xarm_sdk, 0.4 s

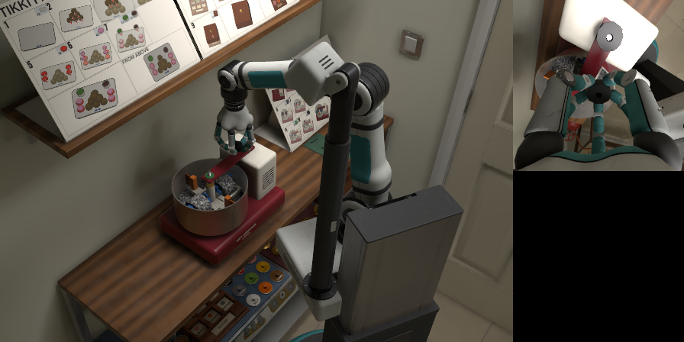R 448 225 1146, 0 -1 -100, -100 -5 0, 32, tips 0 -23 146, 23 -7 146, 15 20 146, -14 20 146, -23 -8 146. Base. Camera -832 675 2286, 68 -28 -68, -37 -93 0
arm.set_servo_cartesian([447.9, 225.3, 1146.2, -179.8, -0.4, -87.1])
arm.set_gripper_position(172)
arm.move_thumb(0.0, -22.8, 145.9)
arm.move_index(23.2, -7.3, 145.7)
arm.move_middle(14.6, 20.1, 145.7)
arm.move_ring(-14.3, 19.5, 146.0)
arm.move_little(-23.5, -7.9, 145.7)
base.move(0.0, 0.0, 0.0)

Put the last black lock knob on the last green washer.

arm.set_servo_cartesian([422.7, 301.9, 1135.9, -179.9, 0.1, -69.7])
arm.set_gripper_position(91)
arm.move_thumb(0.0, -9.6, 139.0)
arm.move_index(4.5, -2.5, 135.9)
arm.move_middle(2.5, 4.7, 135.9)
arm.move_ring(-2.2, 3.2, 135.6)
arm.move_little(-5.5, -1.5, 136.2)
